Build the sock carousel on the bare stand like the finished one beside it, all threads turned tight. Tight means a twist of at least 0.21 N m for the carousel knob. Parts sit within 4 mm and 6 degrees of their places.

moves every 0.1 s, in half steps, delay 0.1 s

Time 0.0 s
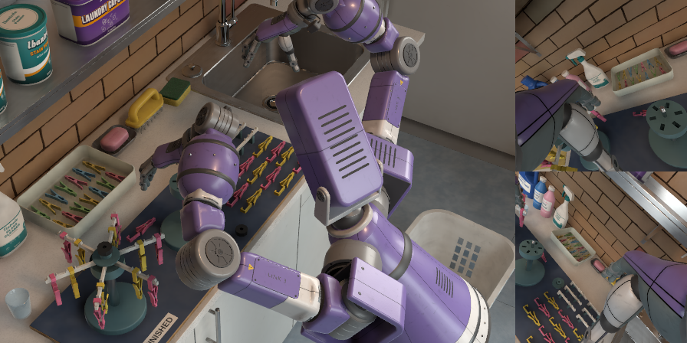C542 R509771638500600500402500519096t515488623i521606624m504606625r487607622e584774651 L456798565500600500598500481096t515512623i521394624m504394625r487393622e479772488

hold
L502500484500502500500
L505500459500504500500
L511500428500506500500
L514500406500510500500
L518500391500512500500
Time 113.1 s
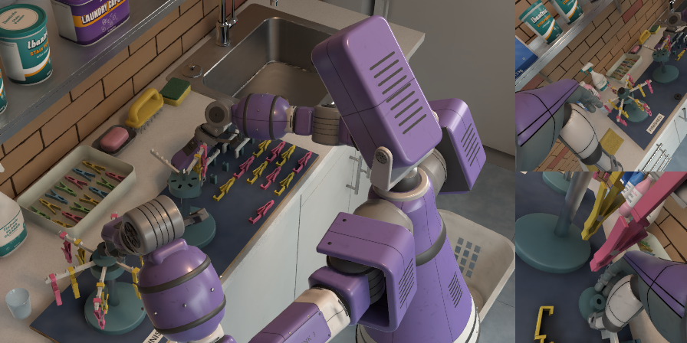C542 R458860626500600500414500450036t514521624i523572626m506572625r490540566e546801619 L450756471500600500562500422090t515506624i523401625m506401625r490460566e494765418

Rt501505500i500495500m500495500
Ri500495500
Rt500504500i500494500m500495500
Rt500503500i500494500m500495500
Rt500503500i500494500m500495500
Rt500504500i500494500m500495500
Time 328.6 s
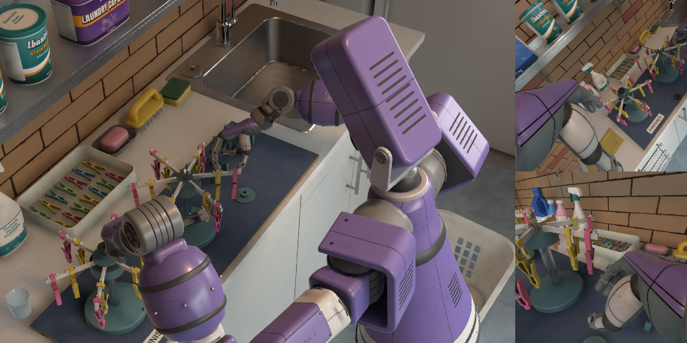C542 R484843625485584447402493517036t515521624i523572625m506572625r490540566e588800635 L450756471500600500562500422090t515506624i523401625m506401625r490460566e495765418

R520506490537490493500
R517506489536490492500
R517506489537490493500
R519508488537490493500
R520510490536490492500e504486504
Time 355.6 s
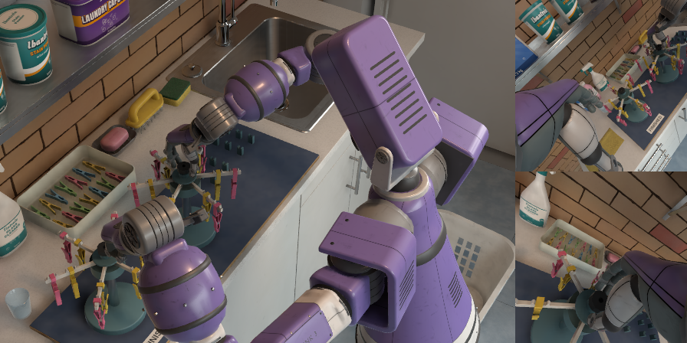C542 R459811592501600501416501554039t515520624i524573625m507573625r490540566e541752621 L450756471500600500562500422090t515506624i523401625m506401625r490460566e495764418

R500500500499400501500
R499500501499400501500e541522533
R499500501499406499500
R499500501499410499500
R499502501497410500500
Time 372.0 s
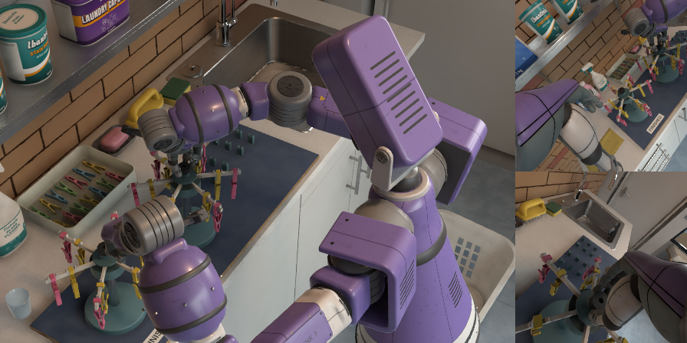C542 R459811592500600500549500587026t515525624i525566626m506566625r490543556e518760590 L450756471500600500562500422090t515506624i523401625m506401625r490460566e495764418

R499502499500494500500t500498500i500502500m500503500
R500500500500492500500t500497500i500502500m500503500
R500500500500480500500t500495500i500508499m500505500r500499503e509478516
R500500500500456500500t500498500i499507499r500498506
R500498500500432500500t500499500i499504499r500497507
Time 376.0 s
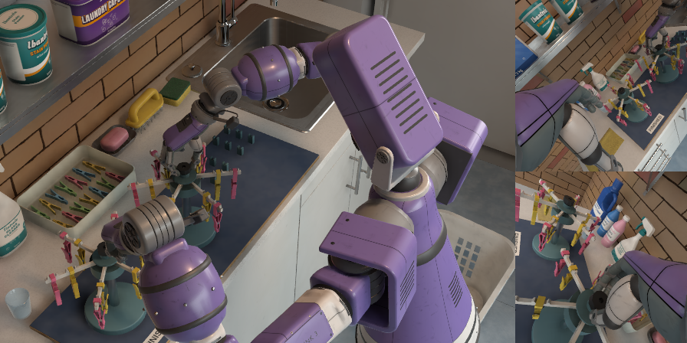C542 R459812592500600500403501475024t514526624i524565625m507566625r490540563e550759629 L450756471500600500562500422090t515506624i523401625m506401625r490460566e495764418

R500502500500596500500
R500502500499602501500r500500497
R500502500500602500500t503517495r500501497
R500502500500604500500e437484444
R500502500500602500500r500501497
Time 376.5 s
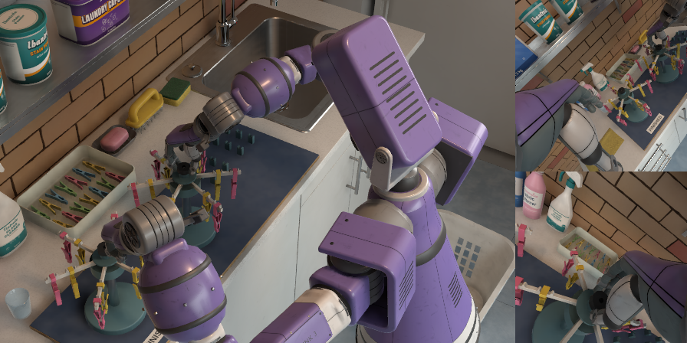C542 R459812592500600499424500565024t514526624i524565625m506565625r490541558e539754620 L450756471500600500562500422090t515506624i523401625m506401625r490460566e495765418

R500502500501604499500e434488425
R500502500500602497500
R500502497500604500500t503519495m500492497r500501499e440508420
R500502497500602500500
R500502497500596500500
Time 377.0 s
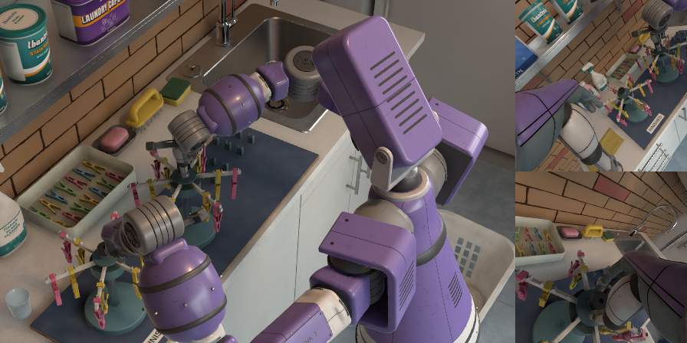C542 R459812592499600500505500600024t514526624i523565625m506565625r490542556e524754601 L450756471500600500562500422090t515506624i523401625m506401625r490460566e495764418

R500502497499586499500
R500502497499564499500
R500502497500532500500
R500502497500510500500
hold
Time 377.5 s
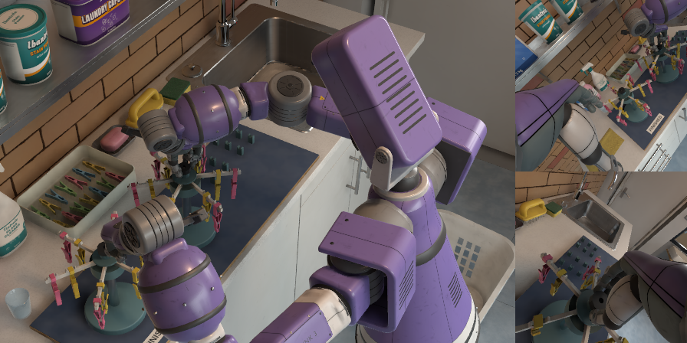C542 R459812592500600500550500587024t514526624i524565625m506565625r490543556e518759590 L450756471500600500562500422090t515506624i523401625m506401625r490460566e495764418

hold
R499502499500498500500t501510498i499494499m500495499
R499502499500496500500t500501500i500499500m500499500
R499502499500494500500t500499500i500501500m500501500
R500502500499494501500t500498500i500501500m500501500
R500502500499494501500t500498500i500502500m500502500
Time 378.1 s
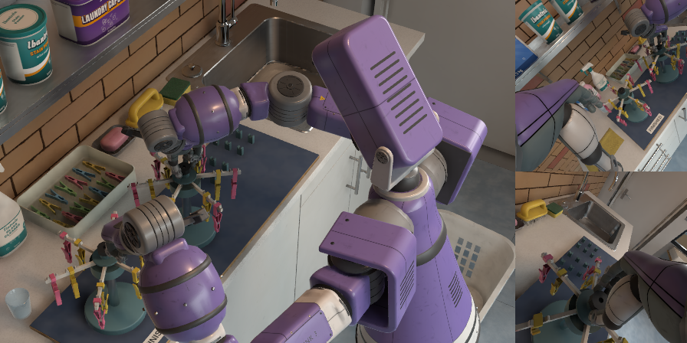C542 R459812592500600501548499588027t515525624i524567626m506567626r490543556e518759590 L450756471500600500562500422090t515506624i523401625m506401625r490460566e495764418

R500500500500488500500t500497500i500502500m500502500
R499500499500464500500t500495500i500507499m500507499r500499503e515476525
R499500501500440500500t500497500i500505499r500498506
R500498503499420499500r500498508e538464562
R501500501499404499500
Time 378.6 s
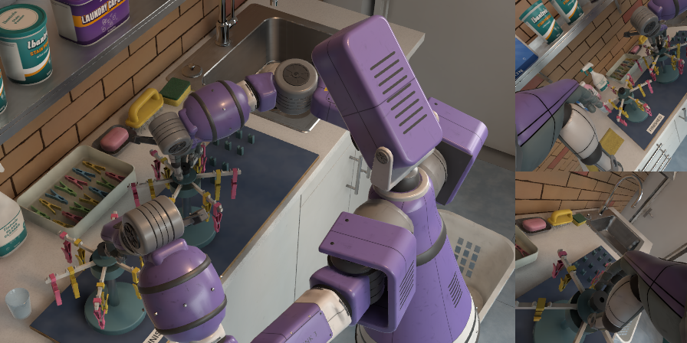C542 R459812592500600500518500598038t514520624i524573625m506573625r490541560e521755596 L450756471500600500562500422090t515506624i523401625m506401625r490460566e495764418

R501500499500400500500r500500504
R501498499500400500500t501500500m500499500
R501500499500398500500
R500500500499398499500r500500501
R500500500497400500500
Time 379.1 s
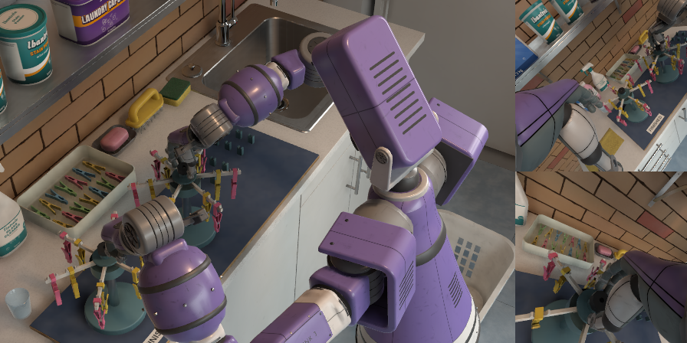C542 R459812592501600501427500569038t515520624i524573625m506573625r490540565e538752618 L450756471500600500562500422090t515506624i523401625m506401625r490460566e495765418

R501500501497398500500e561514555
R501500501500404500500
R499498501500404500500
R499500501497406500500
R500500503497412500500
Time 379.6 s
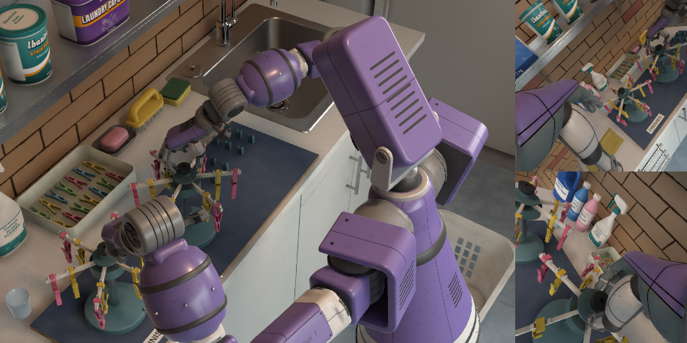C542 R459811592501600501401501487038t515520624i524573625m506573625r490540566e550757629 L450756471500600500562500422090t515506624i523401625m506401625r490460566e495764418

R500502503500412500500
R499502501500408500500
R499502501500412500500
R500500500500418500500
R500500500500436500500
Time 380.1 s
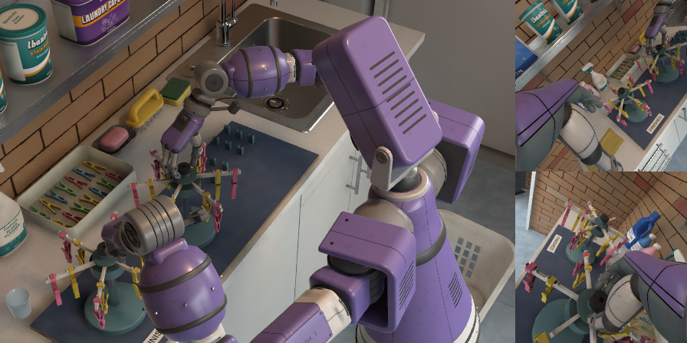C542 R459811592500600500438501422038t515520624i524573625m506573625r490540566e544767625 L450756471500600500562500422090t515506624i523401625m506401625r490460566e495764418

R499500499500464500500
hold
hold
R501500501
R500500500500502500500t500505500i500496500m501496500
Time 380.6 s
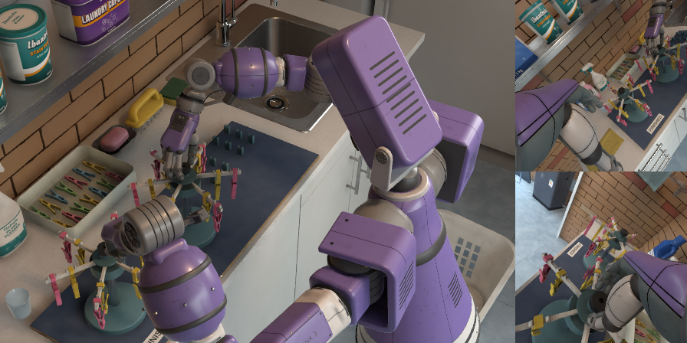C542 R459811592500600500451500413038t515520624i524573625m506573625r490540566e540769623 L450756471500600500562500422090t515506624i523401625m506401625r490460566e495764418

R499500501500504500500
R499500501500504500500i500496500
R501500501500504500500t500504500i500496500m500496500
R501500499500504500500t500504500i500496500m500496500
R500500500500506500500i500496500m500499500
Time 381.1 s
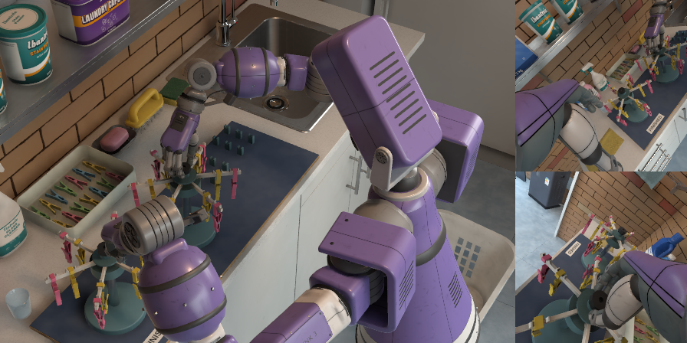C542 R459811592500600500448500414027t515526624i524568625m507568625r490540566e541769623 L450756471500600500562500422090t515506624i523401625m506401625r490460566e495764418

R500500500500520500500t500503499i499500500
R500500500500546500500t501510497i499497499m499496498r500500498
R500500500500568500500t502513496i499496498m499494498r500500497e541474530
R500500500500580500500t502512497
R500500500500584500500t502513497i499494499r500500497
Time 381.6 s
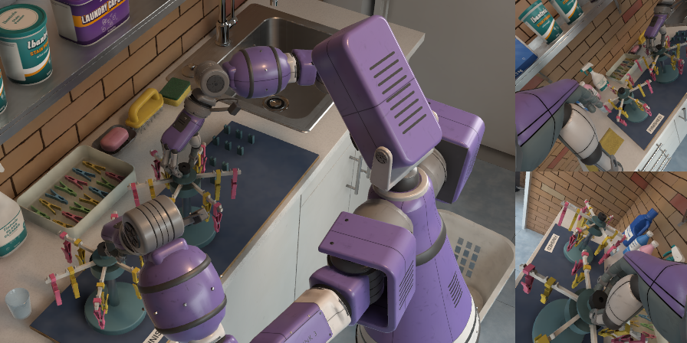C542 R459812592501600501417501444025t515528624i524568625m506567624r490540563e548764628 L450756471500600500562500422090t515506624i523401625m506401625r490460566e495765418

R500500500500590500500t502514496i499492498m500494498r500500497
R500502500499590501500t502516496m500493498e502474496
R500502500499594501500i499492498r500500497
R499502499500598500500t502517495i498491498m500492497
R497502500500604500500r500501497
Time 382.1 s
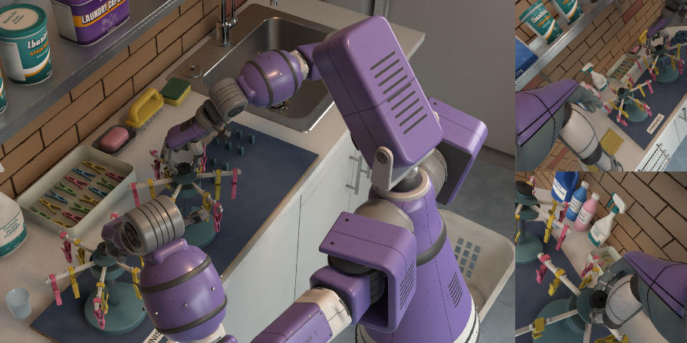C542 R459812592501600500403501523024t515528624i524568625m506567625r490541559e547757627 L450756471500600500562500422090t515506624i523401625m506401625r490460566e495764418

R497502500500602500500
R499502501500604500500
R499502501500604500500m500493498r500501498e433490434
R499502501500604500500e435488427
R500502503501604499500
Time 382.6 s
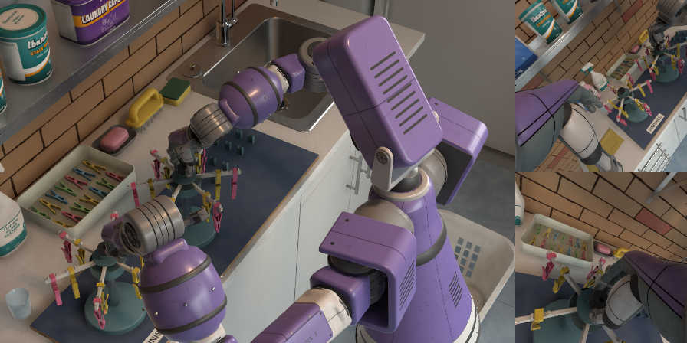C542 R459812592500600499450500587024t515527624i523567625m506566624r490542556e535755616 L450756471500600500562500422090t515506624i523401625m506401625r490460566e495764418

R500502503500604497500
R500502503499602499500
R501502501500594500500
R501504501500582500500
R501502501499552499500e478506452
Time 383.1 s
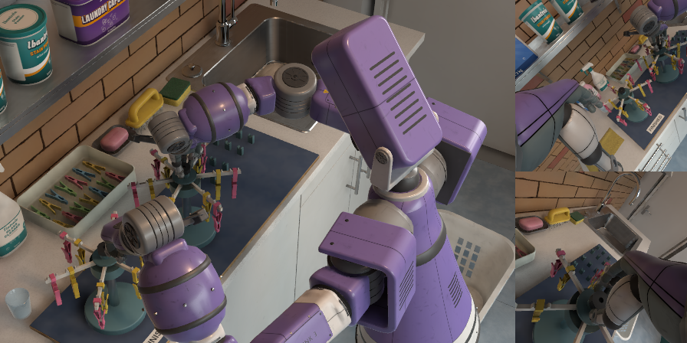C542 R459812592499600500540500591024t515527624i523566625m506566624r490542556e519760593 L450756471500600500562500422090t515506624i523401625m506401625r490460566e495764418

R501502501499524499500
R501502501500504500500
hold
hold
Rt501515496i499494498m500495498r500501500
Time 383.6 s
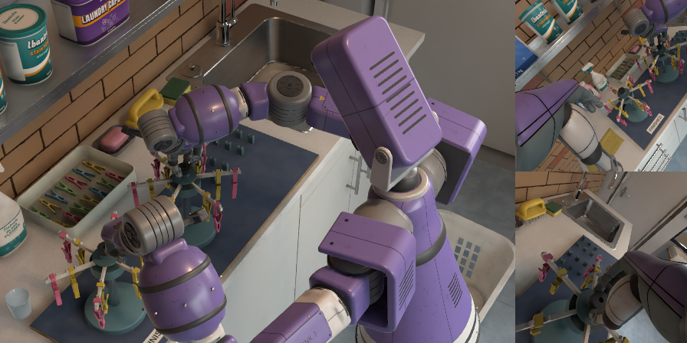C542 R459812592500600500550500587024t515527624i523567625m506566624r490542556e518760590 L450756471500600500562500422090t515506624i523401625m506401625r490460566e495765418

R501502501499496499500t500506499i500497500m500498500
Rt500499500i500501500m500501500r500499500
R501502501500494500500t500499500i500501500r500499500
R501502501500492500500t500499500i500502500m500502500
R500502500500488500500t500499500i500503500m500503500e505486509
R500500500500466500500t500497500i500504500m500504500
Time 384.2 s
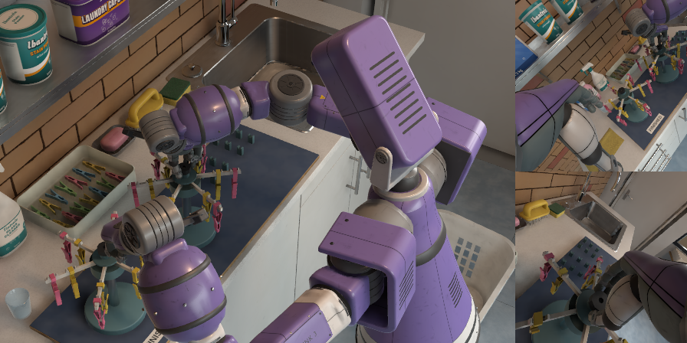C542 R459812592500600500545500589029t515524624i524568625m506568625r490542556e519759592 L450756471500600500562500422090t515506624i523401625m506401625r490460566e495765418

R500500500500440500500e526468546
R501500501499418499500t500497500m500502500r500500502
R501498501499406499500i500501500m500502500r500499505
R500498500497398500500i500501500r500499505
R499500499499400501500r500499506
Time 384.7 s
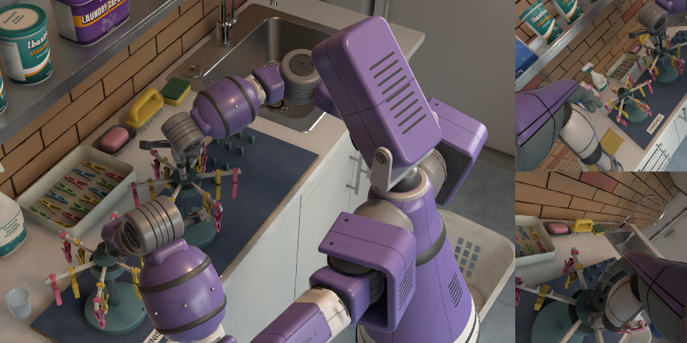C542 R459812592500600500483500599036t515521624i524572625m506572625r490541559e529752608 L450756471500600500562500422090t515506624i523401625m506401625r490460566e495765418

R499500501500398500500m500501501r500499505
R500500500500400500500r500499504
R500500500499400499500r500500503e563508559
R500500500499400499500
R499498499497400500500
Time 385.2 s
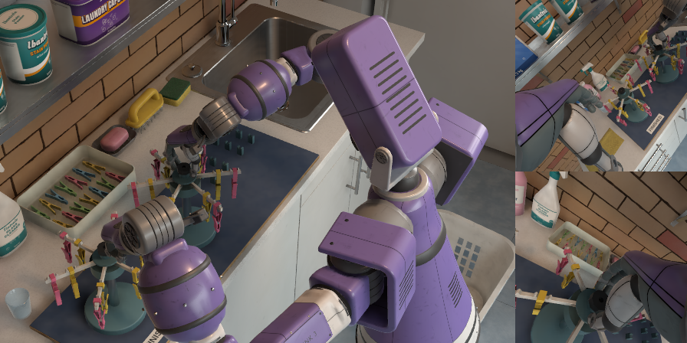C542 R459812592501600501411501546038t515521624i524573625m506573625r490540565e544753624 L450756471500600500562500422090t515506624i523401625m506401625r490460566e495764418

R499500501497402500500
R497500503499404501500e525526521
R499500501499408501500
R499500499499410501500
R499502499500410500500
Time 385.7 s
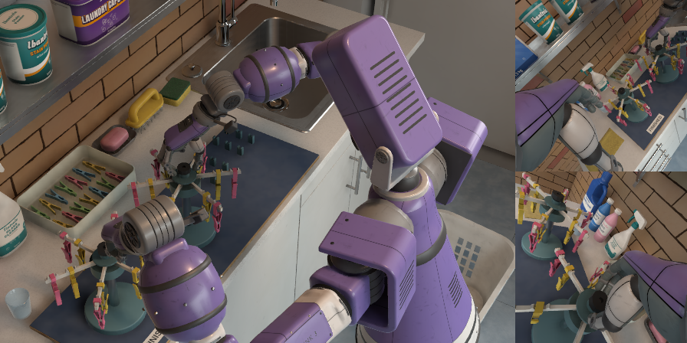C542 R459812592501600501407501463038t515521624i524573625m506573625r490540566e549762629 L450756471500600500562500422090t515506624i523401625m506401625r490460566e495764418

R499500499500412500500
R499500499500416500500
R501500499500440500500
R501500499500468500500
hold
